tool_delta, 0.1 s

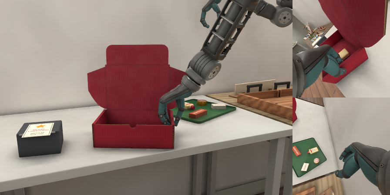R 344 -66 1405, 24 97 -9, -90 26 34, 40, tips 15 19 124, 21 74 125, 4 75 125, -12 75 122. L 83 281 848, 0 100 0, 98 0 -18, 7, tips 16 -33 125, 22 -56 126, 4 -55 126, -13 -53 122. Base. Camera 1145, 0 22 97, 100 1 0

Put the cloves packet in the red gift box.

R500500500500500500501t499499500i500500500m500500500r500500500 L500500501500500500513t499508500i500489500m500490500r500492500 B500500500
